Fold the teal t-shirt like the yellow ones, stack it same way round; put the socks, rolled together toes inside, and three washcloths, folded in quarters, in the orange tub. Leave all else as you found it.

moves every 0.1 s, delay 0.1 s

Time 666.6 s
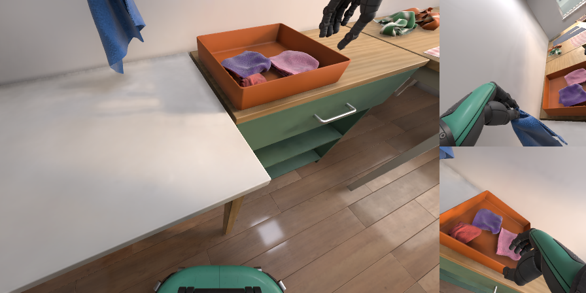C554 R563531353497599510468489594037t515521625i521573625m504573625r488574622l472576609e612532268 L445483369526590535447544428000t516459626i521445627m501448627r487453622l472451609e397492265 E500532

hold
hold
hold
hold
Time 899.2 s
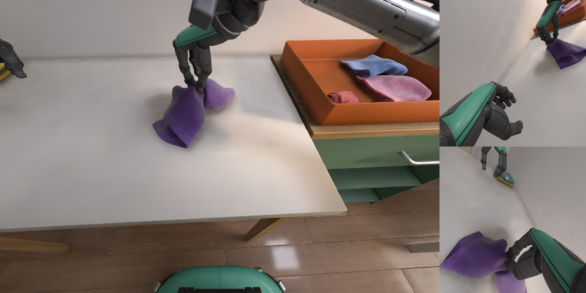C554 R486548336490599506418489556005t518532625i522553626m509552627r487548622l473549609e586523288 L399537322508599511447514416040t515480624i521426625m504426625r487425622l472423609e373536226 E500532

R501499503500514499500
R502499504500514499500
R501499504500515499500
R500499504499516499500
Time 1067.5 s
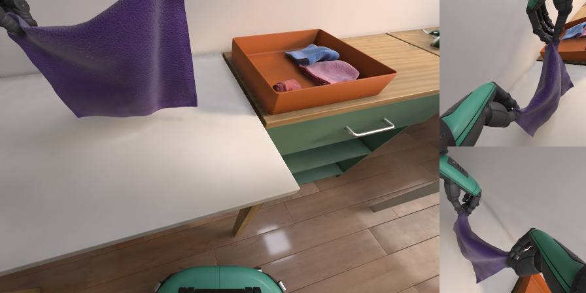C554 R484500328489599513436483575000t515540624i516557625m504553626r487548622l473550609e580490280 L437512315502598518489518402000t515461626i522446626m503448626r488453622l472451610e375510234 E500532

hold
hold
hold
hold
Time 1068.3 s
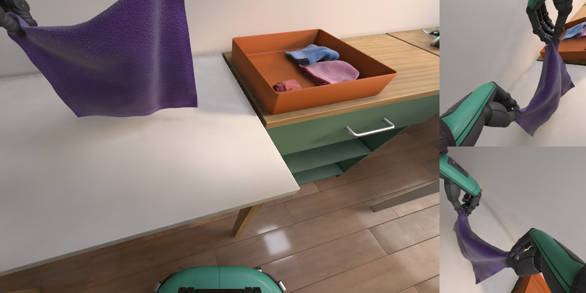C554 R484500328489599513436483575000t515540624i516557625m504553626r487548622l473550609e580490280 L437512315502598518489518402000t515461626i522446626m503448626r488453622l472451610e375510234 E500532

hold
hold
hold
hold
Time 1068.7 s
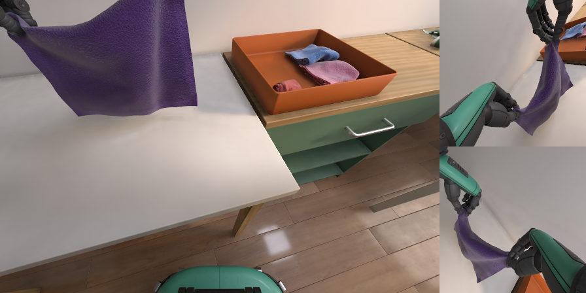C554 R484500328489599513436483575000t515540624i516557625m504553626r487548622l473550609e580490280 L437512315502598518489518402000t515461626i522446626m503448626r488453622l472451610e375510234 E500532

hold
hold
hold
R500499495 L500502495499500500500
R500500490 L501505491
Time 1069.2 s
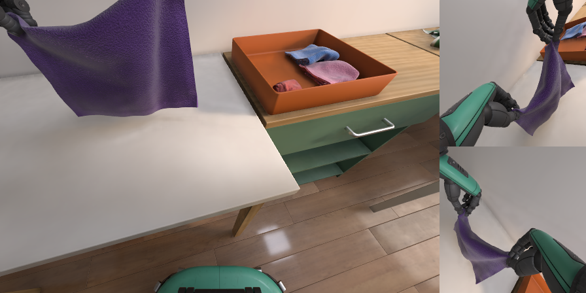C554 R484500328489599513436483575000t515540624i516557625m504553626r487548622l473550609e580490280 L437512314502598517489517402000t515461626i522446626m503448626r488453622l472451610e375510234 E500532

R500501487500501499500 L501506489
R499502487499501499500 L501507488499500500500
R499503488e503496496 L501508489
R500504489 L501509490498500500500
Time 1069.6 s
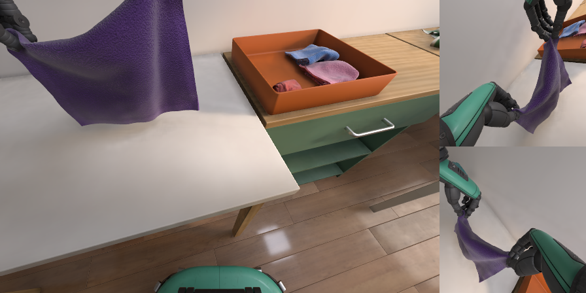C554 R484501323490599512436484575000t515540624i516557625m504553626r487548622l473550609e581489279 L437515310502599516489516402000t515461626i522446626m503448626r488453622l472451610e374512232 E500532

R500505490499500499500 L502510491498500500500
R500506492 L502512492498500500500
R500509495 L501514493
R500512497 L501516494
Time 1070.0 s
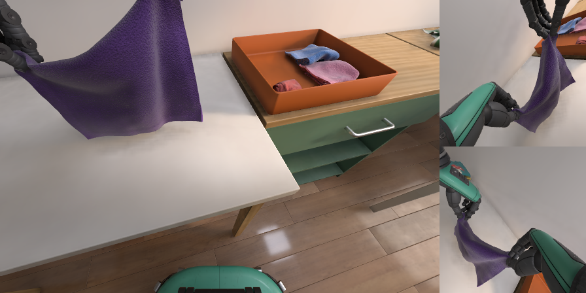C554 R484503319491599512436485575000t515540624i516557625m504553626r487548622l473550609e582488278 L438520306502599514489514402000t515461626i522446626m503448626r488453622l472451610e373515230 E500532

R500516498 L501517496
R500518500 L501517498
R500518502 L500515500
R499517504 L499513502
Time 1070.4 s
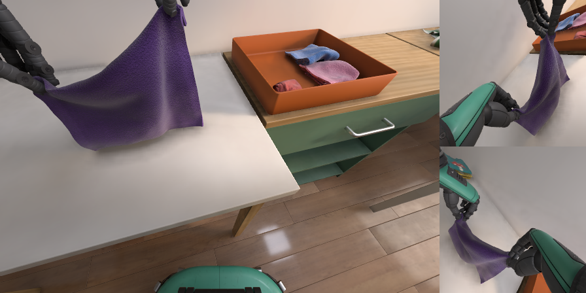C554 R484510318491599511436485575000t515540624i516557625m504553626r487548622l473550609e584491279 L438527305502599514489514402000t515461626i522446626m503448626r488453622l472451610e372520228 E500532

R498515508 L498512506501500500500
R497515512 L497511510
R496514516e494504505 L496510513502500500500
R495514519e495503504 L496509514
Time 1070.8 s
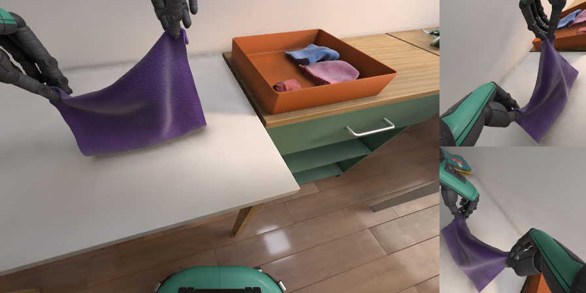C554 R482517322491599511436485575000t515540624i516557625m504553626r487548622l473550609e584494281 L437533308502599515489515402000t515461626i522446626m503448626r488453622l472451610e372523227 E500532

R495513520500500500500 L495509515
R495513519 L495509516502500500500
R495513518 L495509516
R495513518 L496508515503499499500
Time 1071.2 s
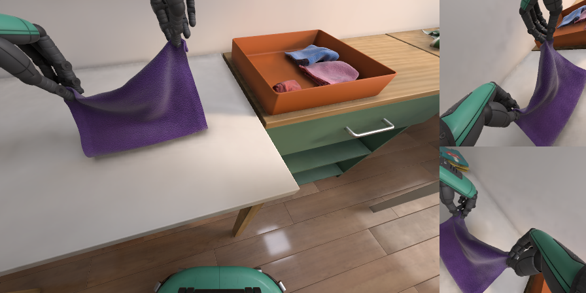C554 R480523330491599511436486575000t515540624i516557625m504553626r487548622l473550609e581497283 L435537314502599516489516402000t515461626i522446626m503448626r488453622l472451610e372523228 E500532

R495512518 L496507515503499499500
R495512518 L495507516503500500500
R495511518 L495507518503500500500
R495511519 L495507518503500500500
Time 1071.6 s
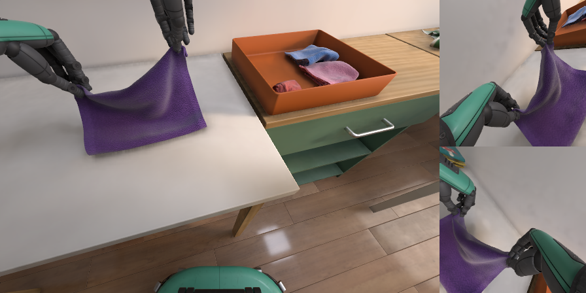C554 R478529339491599511436486575000t515540624i516557625m504553626r487548622l473550609e577500286 L433541322502598520489520403000t515461626i522446626m503448626r488453622l472451610e372523229 E500532

R496511519 L495506518503500500500
R495511519 L495506518503500499500
R495511519e489503504 L495506517503500499500
R495511518 L495506516503500500500
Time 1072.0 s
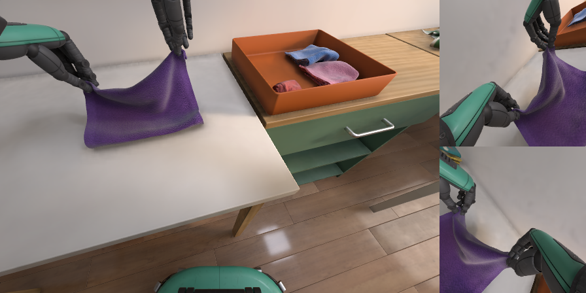C554 R476534347491599511436486575000t515540624i516557625m504553626r487548622l473550609e573504289 L431544331503597524489524404000t515461626i522446626m503448626r488453622l472451610e372522231 E500532

R496511518 L495504515504500500500
R496511519 L496503514504500500500
R496511520 L496504514504500499500
R495511520 L496503514504500499500
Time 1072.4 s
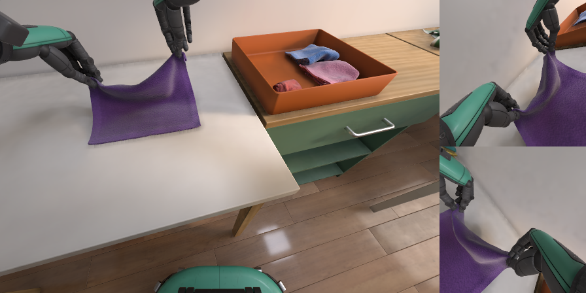C554 R474539356491599511436486575000t515540624i516557625m504553626r487548622l473550609e568506291 L429545337503596529489529405000t515461626i522446626m503448627r488453622l472451610e373520233 E500532

R495511520 L496502513504500500500
R496511519 L496502512503499500500
R496511515 L497503509503499499500
R497512512 L498504507503500500500
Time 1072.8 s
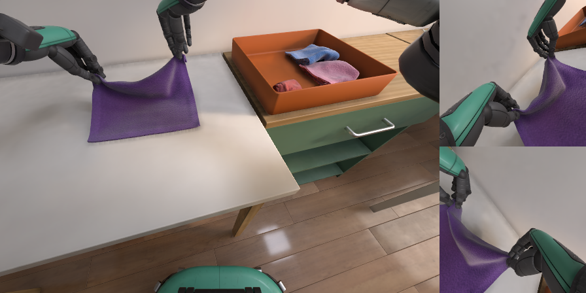C554 R472544364491599510436486576000t515540624i516557625m504553626r487548622l473550609e562510292 L427547343504594533490534406000t515461625i522446627m503448627r488453622l472451610e373519234 E500532

R498512508 L499505503
R498512504500500499500 L501507499500500500500
R499513502499500498500 L502511494498500500500
R499513501498500498500e494502500 L502514491495500500500
